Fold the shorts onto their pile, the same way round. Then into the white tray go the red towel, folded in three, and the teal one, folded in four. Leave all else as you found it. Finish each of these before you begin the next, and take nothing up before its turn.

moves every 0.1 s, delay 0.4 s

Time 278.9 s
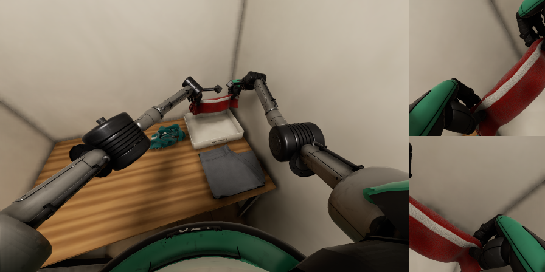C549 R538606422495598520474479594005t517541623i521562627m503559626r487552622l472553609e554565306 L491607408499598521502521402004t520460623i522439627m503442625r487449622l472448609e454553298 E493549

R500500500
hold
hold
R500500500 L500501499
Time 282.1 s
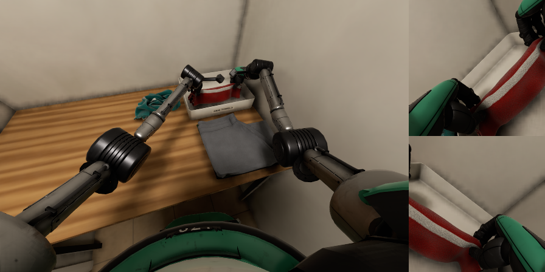C554 R540605412495598520474479594005t517541623i521562627m503559626r487552622l472553609e558573297 L492605398500598521503521402004t520460623i522439627m503442625r487449622l472448609e453566288 E493549

hold
L500501500
hold
hold
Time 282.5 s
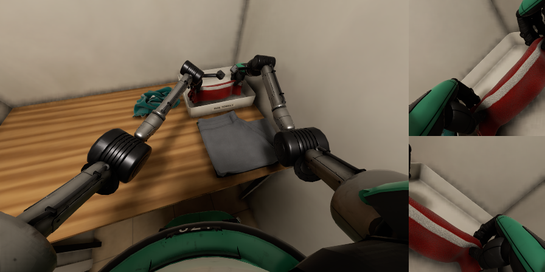C555 R540603411495598520474479594005t517541623i521562627m503559626r487552622l472553609e559573297 L492603397499598521503521402004t520460623i522439627m503442625r487449622l472448609e453567288 E493549

L500500499
hold
R500502500 L500501500
R500503500 L500503500
R500504500e505500499 L500504500e496499501
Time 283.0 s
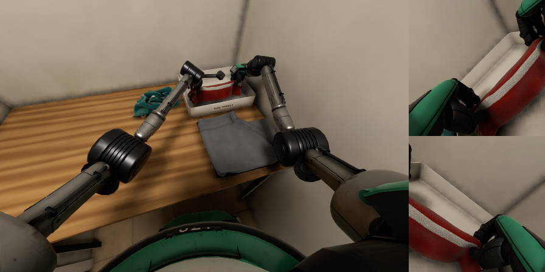C555 R540603411495598520474479594005t517541623i521562627m503559626r487552622l472553609e558573297 L492603397499598521503521402004t520460623i522439627m503442625r487449622l472448609e453567288 E493549

R499506499500500501500e507500499 L500505499e494498502
R500507499e505500499 L499506500e495498501
R500508499 L499508500e497499501
R500509499 L500509499e498499501
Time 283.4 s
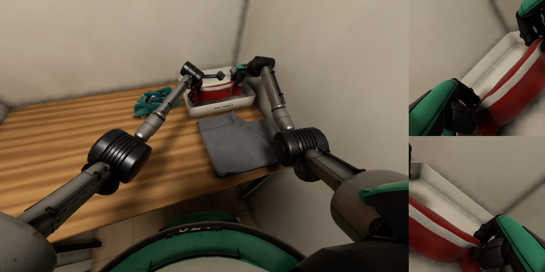C555 R540604411495598520474479594005t517541623i521562627m503559626r487552622l472553609e558573297 L492604397499598521503521402004t520460623i522439627m503442625r487449622l472448609e453567288 E493549

R500509499 L500508498e498500502
R501507498499500500500 L501507497499500500500e498499501
R501508496498500499500 L501508496498500500500e498500501
R501507496498501499500 L501507497498500500500e499499501
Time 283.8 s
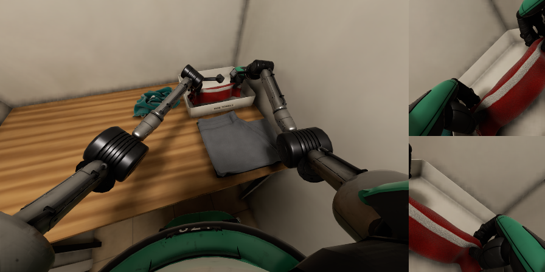C555 R540607411494598520474479594005t517541623i521562627m503559626r487552622l472553609e560573296 L492607397499598521503521402004t520460623i522439627m503442625r487449622l472448609e451566288 E493549

R501508496498501500500 L501508497497500499500e499498501
R500508498498500500500 L500507498e500497502
R500509499498500499500 L500508498498500500500e500496502
R500508499498500499500 L500508499498500500500e501495503
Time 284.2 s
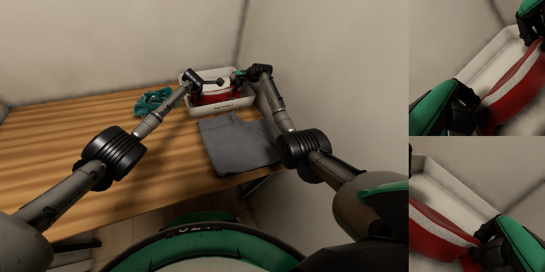C555 R540611410495598518473481595005t517541623i521562627m503559626r487552622l472553609e560573296 L492611396499598519503519402004t519460623i522440627m503442625r487449622l472448609e450566289 E493549

R500509499498500499500 L499508500498500500500e502496503
R500508500498500500500 L499507501e501496502
R501508500498500500500 L499506501499500500500e501497502
R501508500 L499506501e500498502
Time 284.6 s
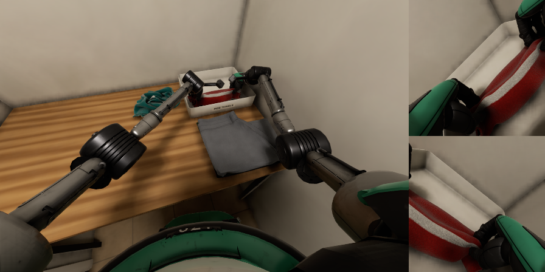C555 R540614410495599516474484595005t517540624i521562627m503559626r487552622l472553609e560574296 L493614395500599516503516401004t520460623i522440627m503442625r487449621l472448609e450565290 E493549

Le500500501
hold
hold
R501506500 L499503501
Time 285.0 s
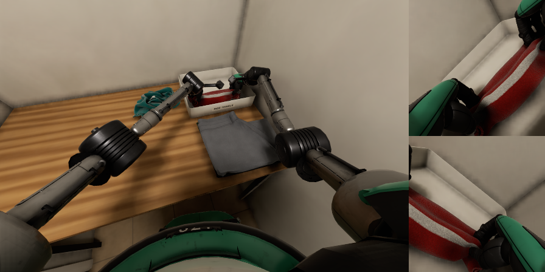C554 R540615410495599515474485595005t517541624i521562627m503559626r487551622l472553609e560573297 L493615396500599515503515401004t520460623i522440627m503443625r487449621l472448609e451563291 E493549

R501504500 L498502501
R501502501 L498500503500500501500e496497502
R501500502500500500500 L498497503501500501500e495496503
R500498503501500500500 L497495504502500501500e495496502
R500496503502501500500 L497494505503500500500e496496502
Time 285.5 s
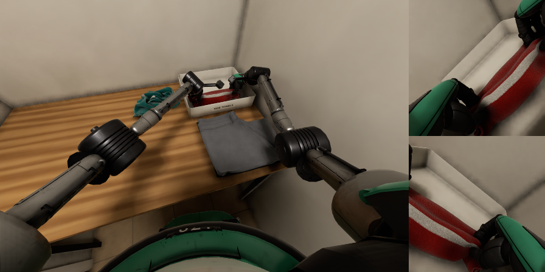C554 R540615410495599515474485595005t517541624i521562627m503559626r487551622l472553609e559573298 L493615396500599515503515401004t520460623i522440627m503443625r487449621l472448609e450562291 E493549

R499497504502501500500 L498496505503500500500e498496502
R499498506502500501500 L498498506503500500500e499496502
R499499507503500501500 L498499507503500500500e500495503
R498499507503500501500 L497499507503500500500r500501500e501495503
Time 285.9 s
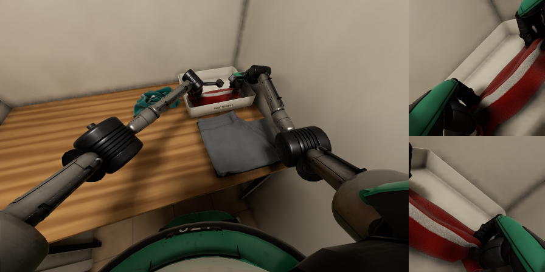C555 R540614410495599515473484595005t517541624i521562627m503559626r487551622l472553609e560572297 L492613396499599516502516401004t520460623i522440627m503442625r487449621l472448609e448561292 E493549

R497499508503500501500 L497499508503500501500e503494502
R497499509503500501500 L498499508503500500500i498528488e504494502
R498501508504500501500 L498500508503500500500e504495502
R498500508504500500500 L497500508503500500500t502464479e504495501
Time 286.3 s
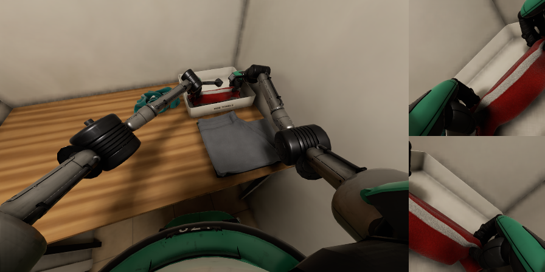C555 R540613413494598519474481595005t517541623i521562627m503559626r487551622l472553609e559572298 L491612399499598520502520402004t519460623i522439627m503442625r487449622l472448609e448559292 E493549

R498503507503501500500 L497502507504500500500t502463479m502513494e505496501
R497502507504501501500 L497502507504500501500i499528487e506496500
R498503506504500501500 L497503506503500501500m501513494e507497500
R499505506503500501500 L498505505503500500500r500502500e507498500
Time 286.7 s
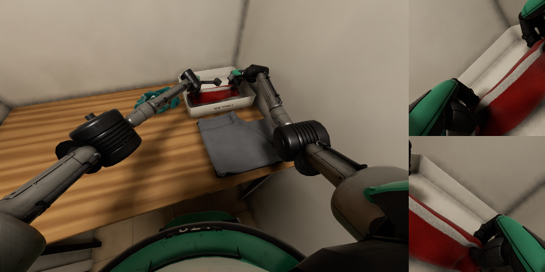C555 R538612416493597523474476593005t517541623i521563627m503560626r487552622l472553609e558569299 L490612402499597524502524403004t519460623i521439627m503442625r487449622l472448609e449557293 E493549

R499504505 L499504505i498529487l500501500e506497500
R499504503 L499502503502500500500e505497501
R500503502501500500500 L499501502e503499500
R500501501 Le502500500
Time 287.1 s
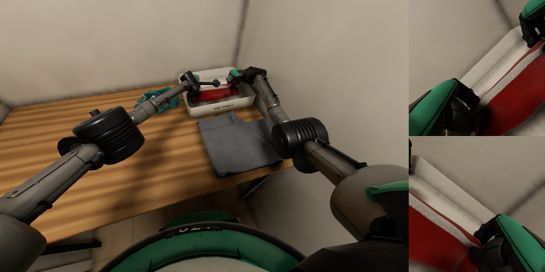C555 R538613419492596528474471592005t517541623i521563627m503560626r487552622l472553609e556568301 L489612405499596529502529404003t520459623i521439627m504442626r487449622l472448609e452555294 E493549

hold
hold
L500500500
R501501499499500500500 L501500499499499500500
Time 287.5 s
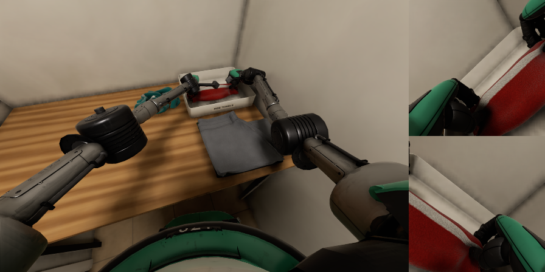C555 R537614421492595530475469592005t517542623i521563627m503560626r487552622l472553609e555566302 L489613407499595532502532405003t520459623i522439627m504442626r487449622l472449609e454554294 E493549

R501501497 L501501497498499500500
R501502496498500500500 L502500496498500500500e493498502
R502502495498500500500 L502501495498500500500e492498502
R502501495497500499500 L502500495498500500500e494500501
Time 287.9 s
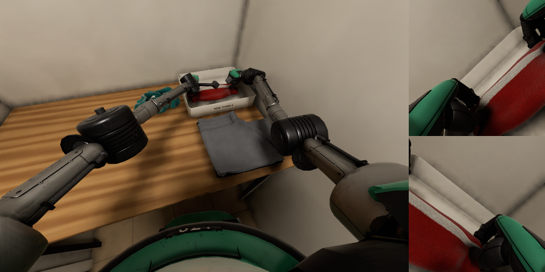C555 R537614421492595530475469592005t517542623i521563627m503560626r487552622l472553609e555566302 L489613407499595532502532405003t520459623i522439627m504442626r487449622l472449609e454554294 E493549

R502502494 L502501495497500500500e495501500
R503501494498500499500 L502500494497500500500e494499501
R503502493497500500500 L503501494497500499500e494498501
R503501494497501500500 L502501495e495498501
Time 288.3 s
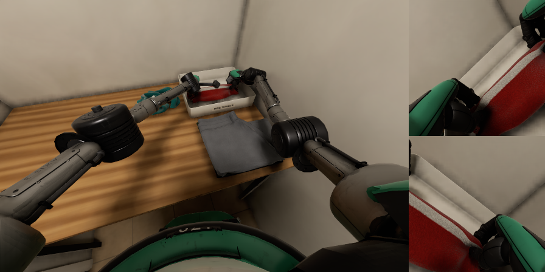C555 R537614419492596528474471592005t517542623i521563627m503560626r487552622l472553609e556568301 L489614405499596529503529404003t520459623i522439627m504442626r487449622l472449609e452554294 E493549

R502503494497501499500 L502502495498500500500t501463478e496499501
R502502494498500499500 L501501495497500500500
R502503494498500499500 L501501495
R502503495497500500500 L501501496498500500500m501513494
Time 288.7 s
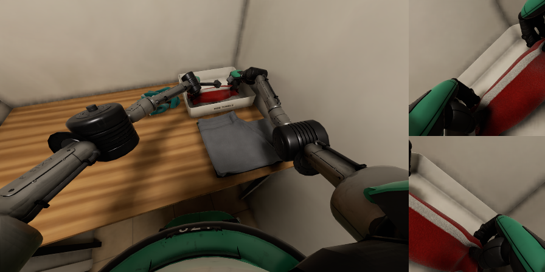C555 R538614417493597525474474593005t517541623i521563627m503560626r487552622l472553609e557569299 L490614402499597525503525403003t520459623i522440627m504442626r487449622l472449609e449553295 E493549

R501503495 L501502496
R501503496
hold
L501501499
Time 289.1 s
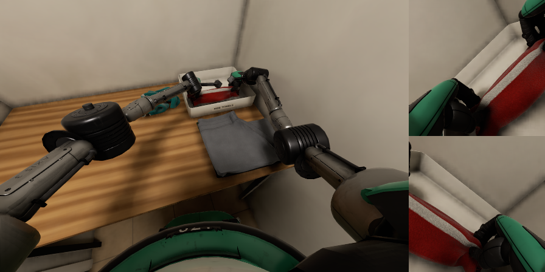C555 R539614414494597522474477594005t517541623i521563627m503560626r487552622l472553609e558571298 L491614400499597522503522403003t520459623i522440627m504442626r487450622l472449609e447553295 E493549

hold
hold
hold
R500500500500500500500
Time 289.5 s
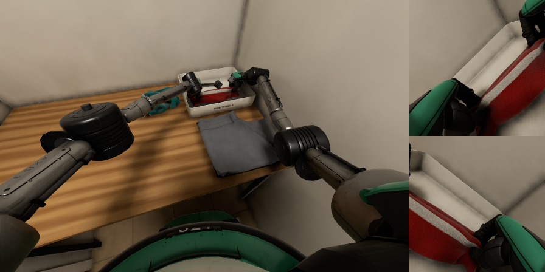C555 R539614413494598521474478594005t517541623i521563627m503560626r487552622l472553609e559572298 L491614399499598521503521402003t520459623i522440627m503443626r487450622l472449609e447553295 E493549

hold
hold
hold
R500500500500500500500
hold
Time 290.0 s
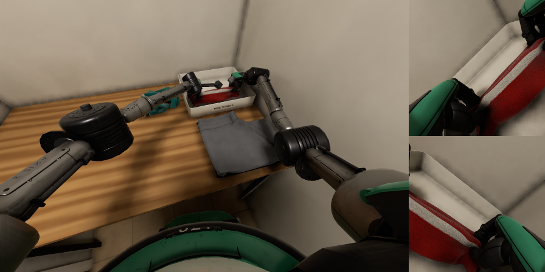C555 R539614413494598521474478594005t517541623i521563627m503560626r487551622l472553609e559572297 L491614399499598521503521402003t520459623i522440627m503443626r487450622l472449609e446553295 E493549

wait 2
R501502499499500500500t504537479 L501501500499500500500t501463479
R501504499498500499500t502527487i499477491m502489495r500502500l500502500 L501500500t499473487i498522491m501510496r500499499l500497500
R501504499498500499500t499507497i499489496m502496498r500506500l499507500 Lt497493497i498509496m501502498r500493500l499493500
R500502499498500500500t497496500i499495498m501498499r500507500l500506500 L501500500t495503500i498503498m500500499r501493500l500493500
Rt497490501i498500498m500503499r500509500l499509500 Lt494509500i497497498m500495499r501491499l500490500
R500501499499500500500t497495500i499496498m500500499r500506500l501504500 L501499500499500500500t494505500i499502498m500499499r500496500l501495500
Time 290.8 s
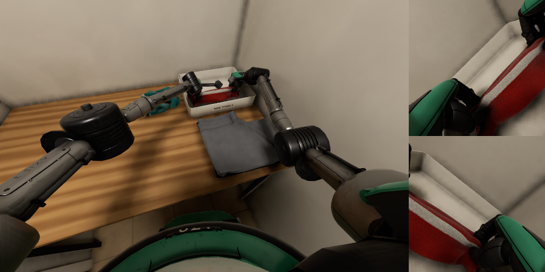C555 R539614413494598521474478594005t517541624i522563627m503560626r487552622l472553609e559572297 L491614399499598521503521402003t520460624i522440627m504443626r487450622l472449609e447553295 E493549

Rt497492499i499502498m501505499r500508500l501507500 Lt495509500i499497499m500494500r500493500l500492500
R500500500499500500500t498495500i499500499m501503500r500503500l501503500 L500499499t496507500l500496500
R500500500t498490499i499506499m501508499r500506500l500507500 L500499499t497511500i499492500m501490500r500492500l500492500
Rt499493500m500506500r500503500l500504500 L500499499499500500500t498507500i500496500m500496500r500496500l501496500
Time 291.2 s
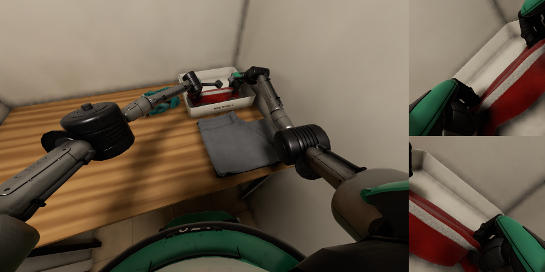C555 R540614413494598519474480594015t516533625i521563626m504562626r487560622l472562609e559571298 L491614399499598520503520402013t517467624i521438626m504439625r488441621l472439609e447553295 E493549

R500499499499500499500t499490500i500508500m500510500r500506500l500507500 Lt500510500i500494500m500495500r500494500l500494500
Rt500492500i500508500r500505500l500506500 L500499500i501497500m500498500l500496500
Rt501493500i501507501r500506500l500506500 L500499500t501508499i501495500m500496500r500494500l500494500
R500499500t501498500r500506500l500505500 L500499499499500499500m500496500
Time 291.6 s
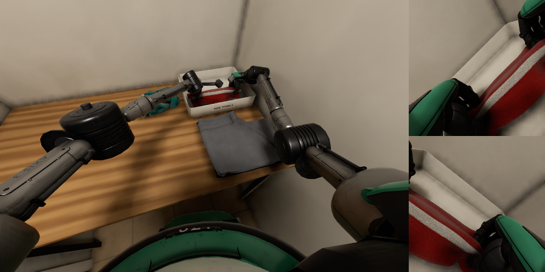C555 R540614413494598518474481595028t514524624i520567624m505568624r487567622l473568609e559571298 L491614398499598519503519402029t513476624i520432625m504431625r488433622l472431609e447553295 E493549

R500498500i501502501m499502501r500505500l500505500 L500499499t501505500i500495500m500495500r500494500l500495500
R500498500499500500500t501499500i500503500m499504500r500505500l500505500 L500498500t501500501i500495500m500496500l500495500
Rt501498500i500503500m500504500r500504500l500504500 Lt501500501i500495500m500495500r500495500l500495500
R500499499m500502500 L501499499i500496500l500496500
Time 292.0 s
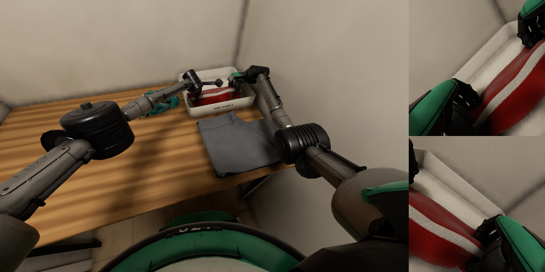C555 R540614412495598517474482595046t514515624i521576625m505576625r487574622l473576609e559571298 L491614398499598518503518402043t513485623i521427625m504427625r488427622l472425609e447553295 E493549

R500498499t500496500i500504500m500504500r500504500l500504500 L500499499499501500500t501503500i500495500m500495500r500495500l500495500
L500499499
R500499500499500499500
hold
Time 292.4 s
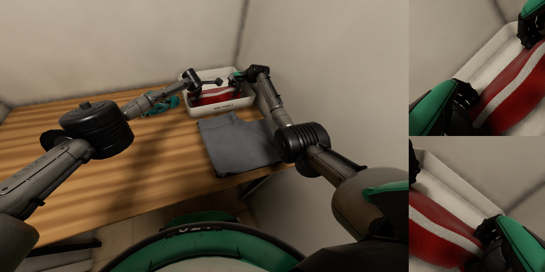C555 R540614412495599516474483595050t515514624i521579625m504580625r487580622l473582609e558570299 L491613398500598518503518402051t514487624i521421625m504421625r488421622l472418609e447552295 E493549

R499499500500500500500
hold
hold
hold
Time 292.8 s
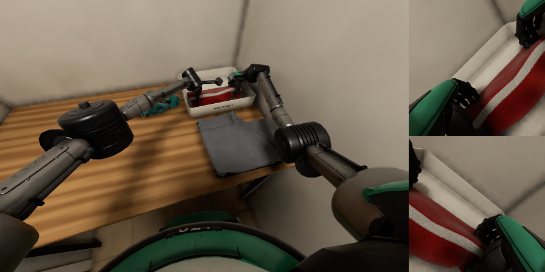C555 R540613412496599516474484595057t515511624i521583625m504583625r487583622l473585609e559570299 L492613398500599517502517401057t515489624i521417625m504417625r488417622l472414609e446552295 E493549

hold
R500497500 L500497500
R500494500 L500494500
R500490500 L499490500
R500487500499500500500 L499487500499499500500
R500484500 L500483501
R500482501 L500482501499500500500e497488504
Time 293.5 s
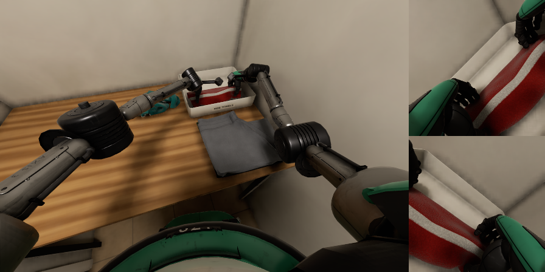C555 R539613412496599516474484595057t515511624i521583625m504583625r487583622l473585609e558570299 L492613398500599517502517401057t515489624i521417625m504417625r488417622l472414609e446552295 E493549

R500482501499500500500 L499482501
R500482501 L499482501499500500500
R500483500 L500484500
R500485500 L500486500499500500500
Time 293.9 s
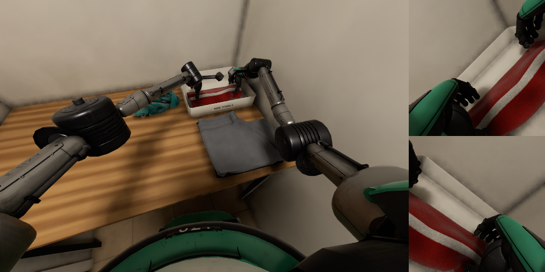C555 R539608412496599515474484595057t515511624i521583625m504583625r487583622l473585609e559569299 L492607398500599516503516401057t515489624i521417625m504417625r488417622l472414609e445550296 E493549

R500489500499500500500 L500489500
R500492500 L500492501
hold
hold
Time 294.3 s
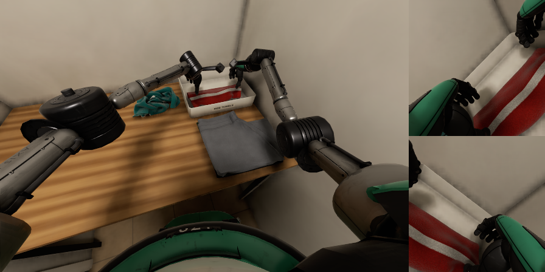C555 R539600413496599514474485595057t515511624i521583625m504583625r487583622l473585609e559567301 L491600399500599515503515401057t515489624i521417625m504417625r488417622l472414609e444546297 E493549

hold
R500499500 L500498499
R500498500e501505501 Le496502502
Re502511502 L500498500e494506504
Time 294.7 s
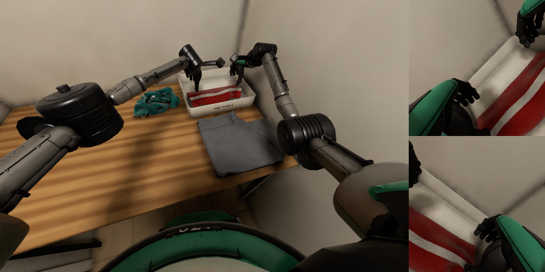C555 R539597413496599513474486595057t515511624i521583625m504583625r487583622l473585609e559566301 L491597399500599514503514401057t515489624i521417625m504417625r488417622l472414609e444545297 E493549

Re502516503 Le492510505
Re502518505 Le490511506
Re502519506 Le490512507
Re503520506 Le490513507
Re502518506 Le491512507
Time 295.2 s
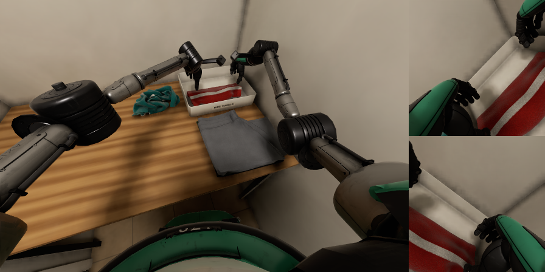C555 R539595412496599514474486595057t515511624i521583625m504583625r487583622l473585609e560566301 L491594398500599514503514401057t515489624i521417625m504417625r488417622l472414609e442544298 E493549

Re502516506 L500499500e493512506
R500499500e501513505 Le495509505
R500500500e501508503 L500500500
Re500503501
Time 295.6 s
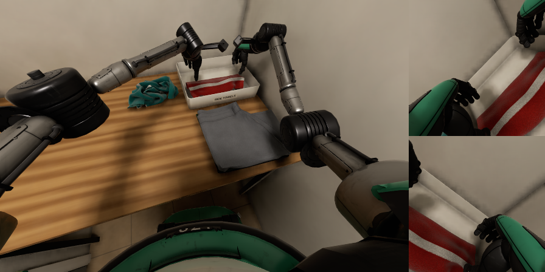C557 R540586409496599514474486595057t515511624i521583625m504583625r487583622l473585609e561565300 L492586395500599514503514401057t515489624i521417625m504417625r488417622l472414609e438540297 E493549

R500500499
hold
hold
hold
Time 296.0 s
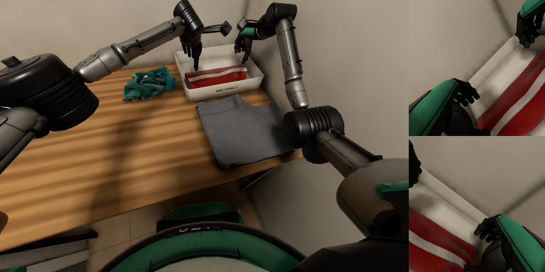C559 R540579406496599514474486595057t515511624i521583625m504583625r487583622l473585609e562564299 L492579392499599514503514401057t515489624i521417625m504417625r488417622l472414609e436538296 E493549

R500502500499500499500m500499500 L500502499499500500500t500499500i500501500l500501500
R500504500498499499500t500501500i500498500m500498500r500499500l500498500 L501504499498500500500t500498500r500502500l500502500
R500506500497499499500 L501507498497500500500i500502500m500502500
R500508500497500499500t500503500i500498500m500498500r500497500l500498500 L501509498496499499500t500498500i500502500m500503500r500502500l500502500
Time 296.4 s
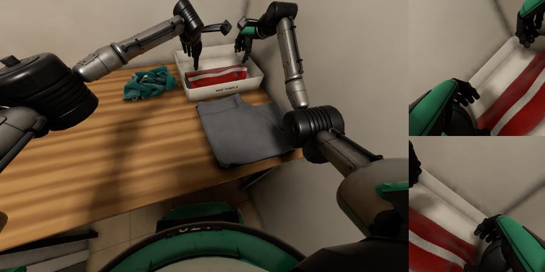C559 R540579406496599514474486595057t515511624i521583625m504583625r487583622l473585609e562564299 L492579392499599514503514401057t515489624i521417625m504417625r488417622l472414609e436538296 E493549

R500510500496500498500t500505500i500498500m500499500 L501511498495499499500t500495500i500503500m500501500
R499511500496500498500t500502500m500498500l500499500 L501512498495500500500t500498500m500502500r500502500l500501500
R500512500496500499500t500504500i500497500l500499500 L501512498496500500500t500495500i500503500l500501500
R500513500497500499500t500499500i500499500 L500512499497499500500t500501500i500500501r500501500
